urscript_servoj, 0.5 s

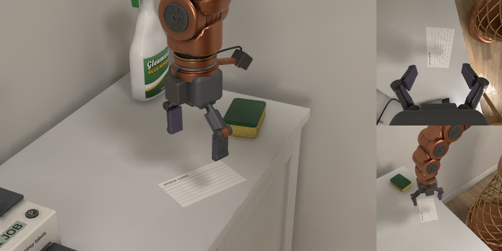R joints -36 17 0 16 -1 23 103, 550 359 878, 0 -1 -100, -92 -38 1, 96. Torso joints 550. Camera -253 618 1397, 83 -25 -50, -30 -95 -2
servoj([-0.6316, 0.2890, 0.0071, 0.2713, -0.0113, 0.3985, 1.8046])
rq_move(0)
set_torso([0.550])

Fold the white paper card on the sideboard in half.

servoj([-0.6236, 0.2946, 0.0009, 0.2788, -0.0037, 0.3816, 1.8930])
